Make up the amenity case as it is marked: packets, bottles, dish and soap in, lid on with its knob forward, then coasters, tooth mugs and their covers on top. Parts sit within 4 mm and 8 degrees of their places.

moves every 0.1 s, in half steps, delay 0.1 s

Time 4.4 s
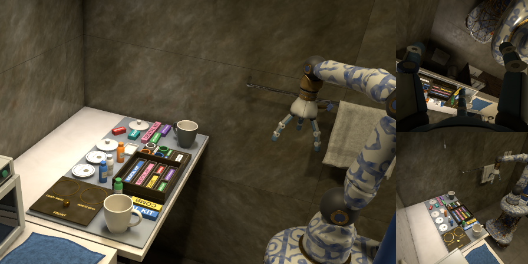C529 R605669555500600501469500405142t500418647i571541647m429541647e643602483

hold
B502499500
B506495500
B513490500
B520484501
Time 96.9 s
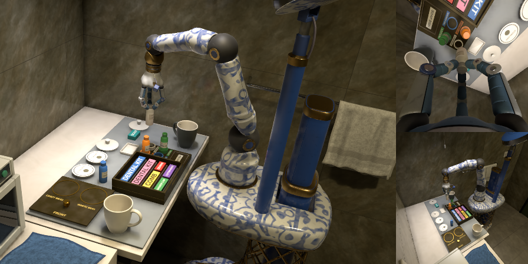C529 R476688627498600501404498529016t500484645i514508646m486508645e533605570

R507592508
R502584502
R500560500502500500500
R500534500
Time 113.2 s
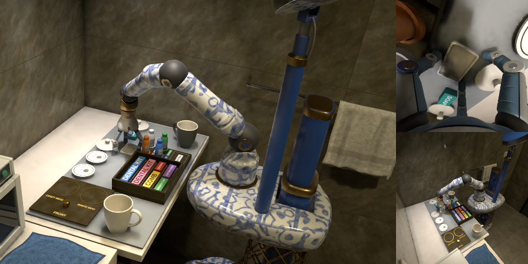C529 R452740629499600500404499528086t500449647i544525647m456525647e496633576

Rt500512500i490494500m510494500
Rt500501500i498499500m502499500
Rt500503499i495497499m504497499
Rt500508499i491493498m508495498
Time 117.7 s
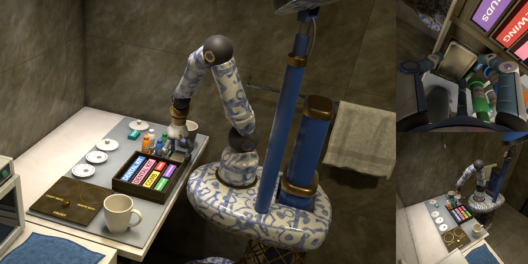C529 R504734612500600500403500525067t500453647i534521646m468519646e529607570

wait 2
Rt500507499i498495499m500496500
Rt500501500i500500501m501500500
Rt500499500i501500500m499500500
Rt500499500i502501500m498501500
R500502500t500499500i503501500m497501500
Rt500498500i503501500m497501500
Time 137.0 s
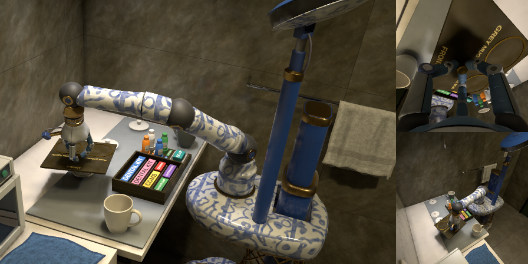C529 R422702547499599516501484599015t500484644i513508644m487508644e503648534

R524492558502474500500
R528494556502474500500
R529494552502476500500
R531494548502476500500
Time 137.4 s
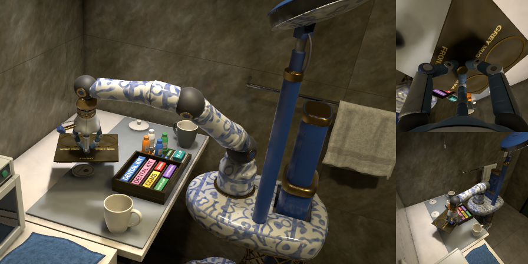C529 R428701560496599516482484597015t500484644i513508644m487508644e510639536

R533494544502474500500
R535496540502474500500
R538496536502474500500e535468512
R540494533502474500500
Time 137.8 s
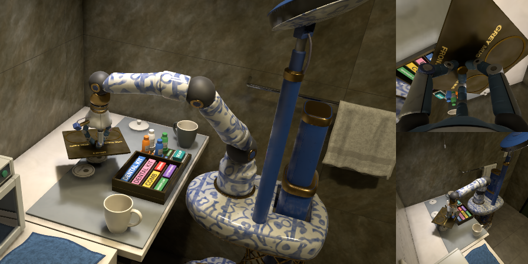C529 R435701569492599515464483592015t500484644i513508644m487508644e517631540

R542494527502476500500
R546496525502476498500
R547496521502474498500
R549496517500474500500
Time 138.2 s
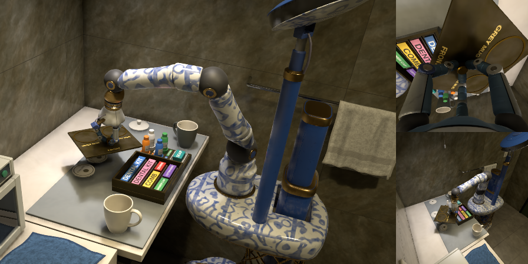C529 R444701575490599514447483583015t500484644i513508644m487508644e526624544

R553494513500476500500
R556494508502476500500
R558496504502474500500
R558496502500474500500
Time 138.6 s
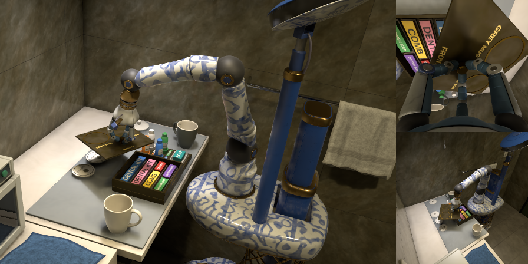C529 R456700577487598512432482571015t500484644i513508644m487508644e538616551

R560496500500474500500
R562496496500474498500
R565496492500474498500
R565498490500476500500
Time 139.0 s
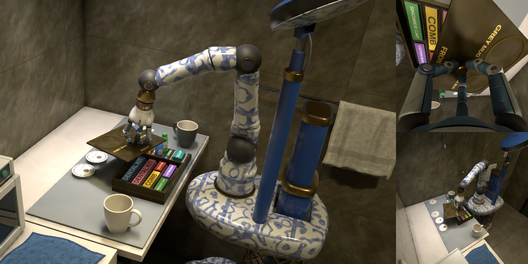C529 R469700576485599509419483556015t500484644i513508644m487508644e553611569

R567500488500476500500e553514612
R567504486502474500500e550520593
R567512486502474500500e545522573
R561528488500478500500e535518550
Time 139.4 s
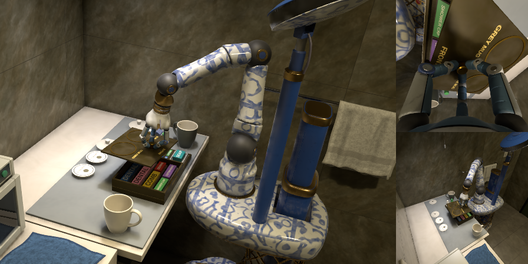C529 R483702574483598507410482540015t500484644i513508644m487508644e565613593

R551542489500482498500t500524486i468482472m531481473e522512531
R530552494500490498500
R512552497500496500500
R502546498
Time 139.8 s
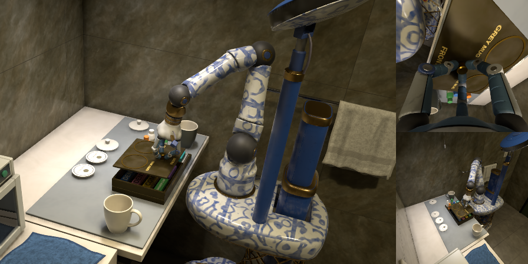C529 R492712572483598505406482530015t500484644i513508644m487508644e570616600

R500536500
R500522502
R502510500
hold
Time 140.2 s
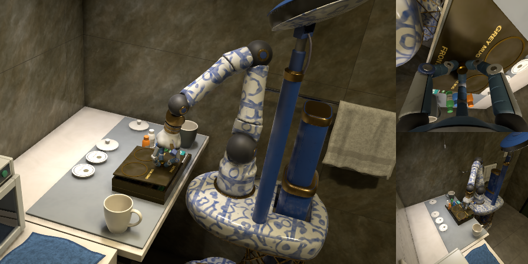C529 R492719572483598505406482529015t500484644i513508644m487508644e566614594

R500500500
hold
hold
hold
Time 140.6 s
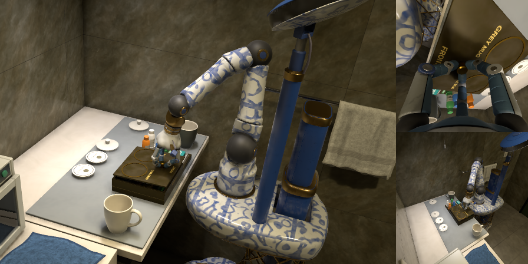C529 R492719572483598505406482529015t500484644i513508644m487508644e566614594

hold
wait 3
R498506500500500502500
R498514502
R498516502
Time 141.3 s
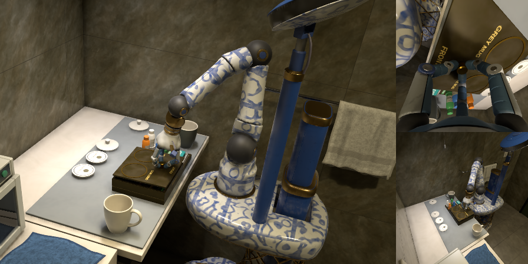C529 R492721572483598505406482529015t500484644i513508644m487508644e566614593

R498512500e488498493
R498506502
R494502502
R496502502502500504500
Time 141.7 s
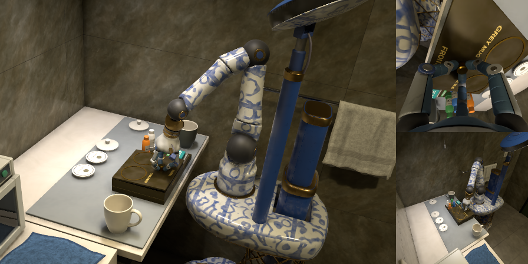C529 R491723572483598505406482529015t500484644i513508644m487508644e563613591

R498502500
R500504500502500506500
R502508500502500506500
hold
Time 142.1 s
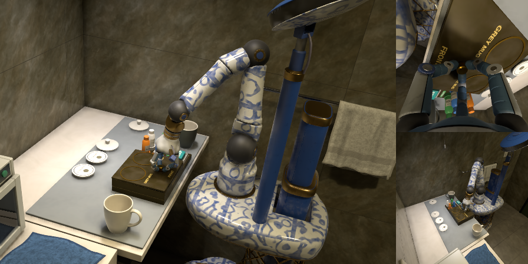C529 R491724572480598506407479529015t500484644i513508644m487508644e563613590

R502502500
hold
Rt500523487i468481472m532481473
hold
R500500500
R500498500
hold
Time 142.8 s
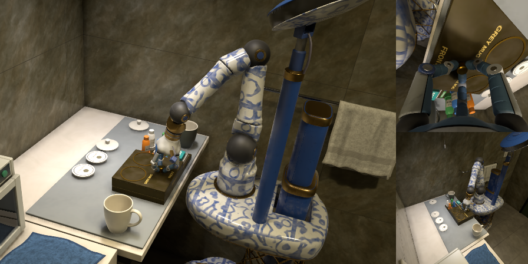C529 R491725572479598506407479529015t500484644i513508644m487508644e563612590

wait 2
R500500500t500520489i472483477m528484478
Rt500509496i487492492m513492492
R500500500500500500500t500499500i500500501m500500501
Rt500499500i501500500m499500500
Rt500498500i501501500m499501500
Rm499500499
Ri500500499
Ri500500499
hold
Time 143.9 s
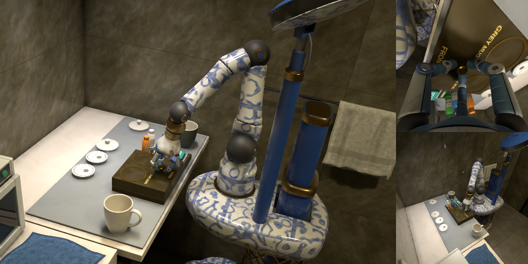C529 R491725572479598506407479529021t500481644i515510645m484510644e563613590

R500488500
R498474500
R490454505500498500500
R477438511t500499499i501500500m499501500
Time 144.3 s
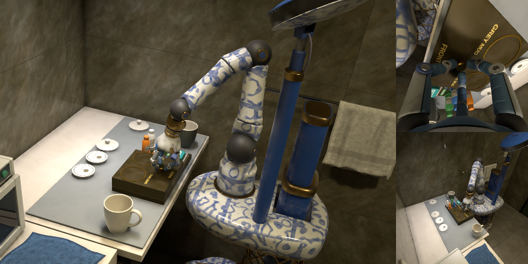C529 R491721572479598506407478529021t500481644i515510644m484509644e565613592

R452452523498494496500t500491501i509505501m492505501e486502507
R428480533499492492500t500484502i515508502m486508502e444490468
R422502535499492492500t500480502i518510502m482510502e430486437
R434506532500492498500t500479501i519510501m482510501e439492454
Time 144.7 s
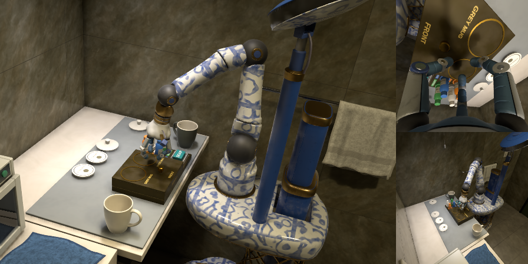C529 R479713578483599504405483525044t500469646i525515645m475515645e562613593

R442506528500492500500t500480501i518510501m482510501e445508511
R438512530500492498500t500484500i515509500m485509500e436526564
R423520537498492494500i510506500m490506500e418544585
R413524543498492494500t500496500
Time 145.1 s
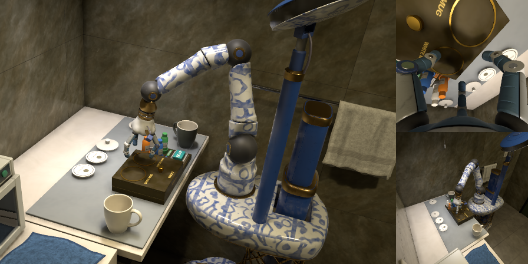C529 R466716584486599502403486519091t500446647i546526647m455526647e548615595

R409526544500490494500
R409524542500490494500
R409524542500490494500
R407524542500488494500
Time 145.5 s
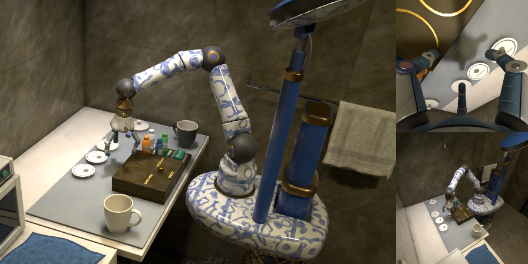C529 R447721594493600500401493512097t500443647i549528647m451528646e529628610

R409522544500488494500e418586529
R415528541500492494500e424590523
R432542534500494496500e437584516
R452544523502494498500e455564507
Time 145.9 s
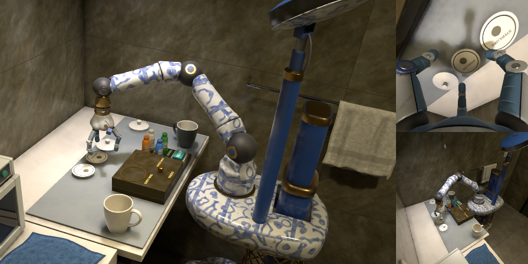C529 R429728603499600499400499505097t500443647i549528647m451528646e511647616

R477532511
R494518502
R500510500
R500506500
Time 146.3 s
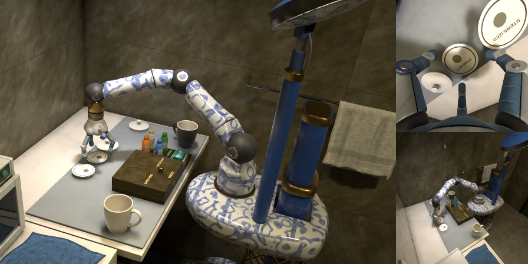C529 R425734605500600500400500503097t500443647i549528647m451528646e504656617

R500502500
hold
R500500500
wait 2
R504504504500506500500
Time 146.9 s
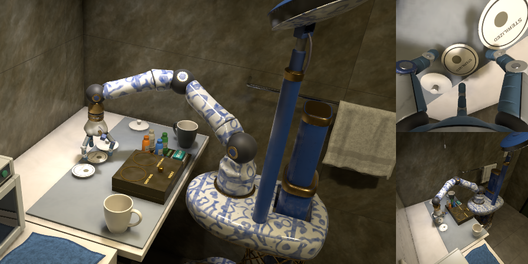C529 R425735605499600500400499503097t500443647i549528647m451528646e504656618

R506508506500510500500
R504514504
R502520502t500501500i499500500m501499500
R502522500t500505500i495497500m505497500
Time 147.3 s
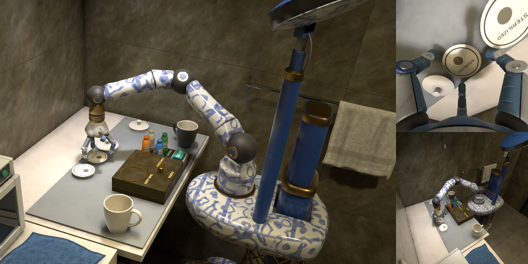C529 R425737606499600500400499507097t500443647i549528647m451528646e505656618

R500520500t500502500i499499500m501499500
R500512500t500503500i496497500m504497500
Rt500499500i501500500m499501500
Ri501501500
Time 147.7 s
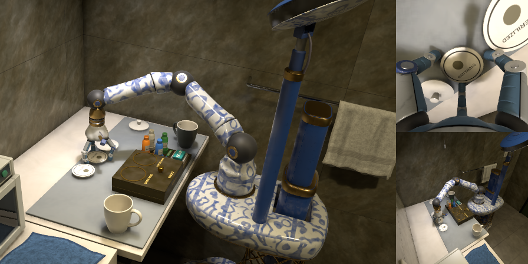C529 R425741606499600500400499507090t500447647i546526647m455526646e504658619

Rt500501500i497499500m503499500
Rt500504500i496498500m504497500
Rt500505500i496497500m504497500
Rt500505500i496497500m504497500
Rt500505500i496498500m504498500
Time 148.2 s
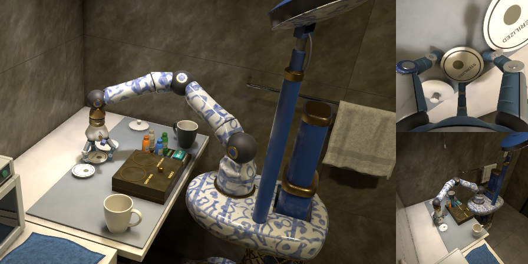C529 R425741606499600500400499507084t500449647i543525647m457525646e504658619

Rt500501500i498499500m502499500
Rt500504499i494497499m506497499
Rt500507499i490495499m510495499
Ri491495499m509495499
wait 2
R500478500
R502454498
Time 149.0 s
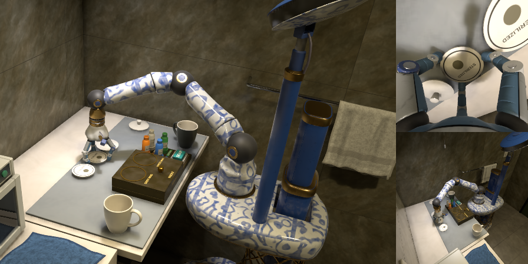C529 R425741606499600500400499507080t500452646i542524646m459524646e504658619

R516432495
R535424490
R557430484
R576446479
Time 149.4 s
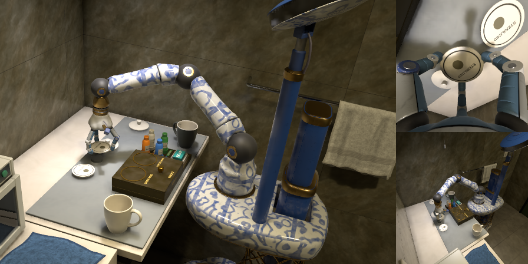C529 R430726605499600500400499507080t500452646i542524646m459524646e509651618

R588462478
R594474476498500500500
R596482474
R596486474e577444483
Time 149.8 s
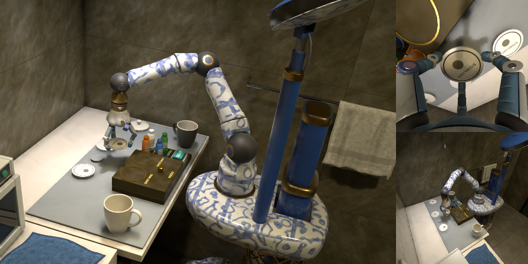C529 R449718599497600500400497507080t500452646i542524646m459524646e525637619

R596486472e578446475
R594490474e576456475
R580508479e559470482
R559526484e537484490
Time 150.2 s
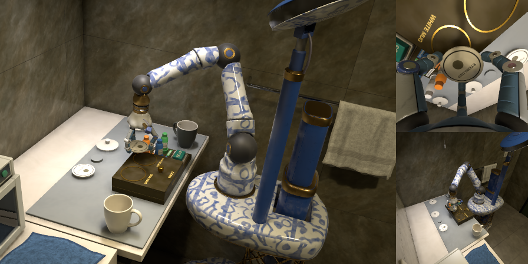C529 R469716594497600500400497507080t500452646i542524646m459524646e542625614

R533528490e512496499
R512522497e498504504
R502514500e494506506
R498508500
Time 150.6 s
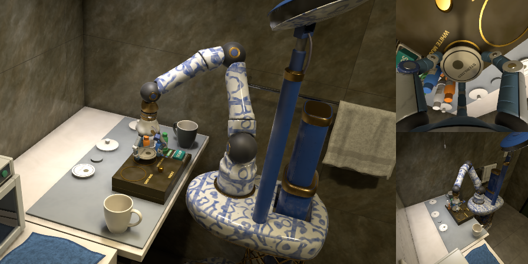C529 R475722592498600499400498507080t500452646i542524646m459524646e547623613

hold
R500502500
hold
R500500500
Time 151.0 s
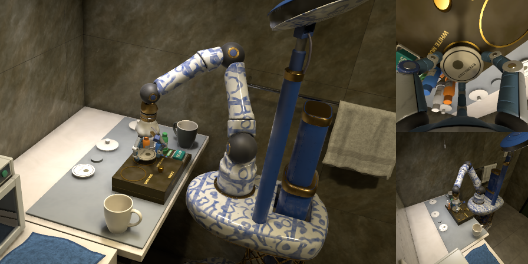C529 R475722592498600499400498507080t500452646i542524646m459524646e546624613

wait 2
R500508500502500500500
R502514502
R502514502
R500510500
